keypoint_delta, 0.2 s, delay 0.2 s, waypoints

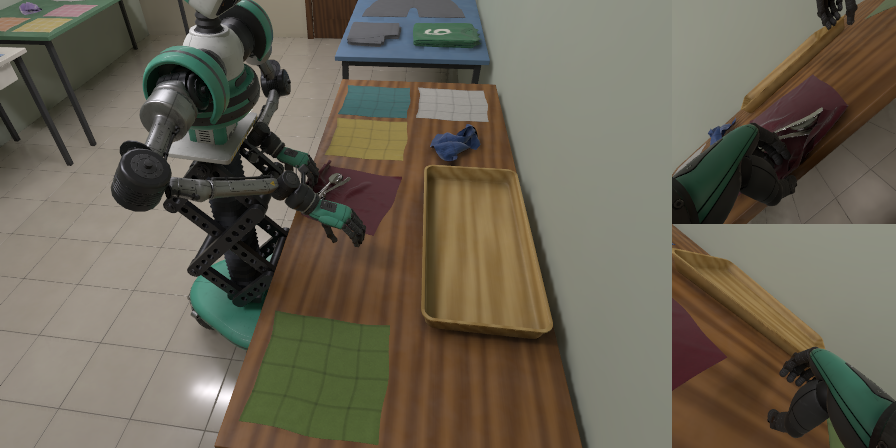R -1 813 870, 21 98 -3, 96 -21 -15, 49, tips 14 15 124, 21 80 125, 4 79 125, -13 80 122, -27 82 109. L -131 889 1207, 24 97 -7, -92 25 29, 24, tips 15 -28 124, 21 -67 125, 4 -67 125, -13 -66 122, -28 -68 109. Base. Camera 1680, -2 66 75, 100 3 0

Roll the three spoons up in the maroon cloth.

R500500500496501501504499499t500500500i500500500m500500500r500500500l500500500 L493502503521495493497499501t501490498i499506499m500503500r500505500l500503500 B500500500
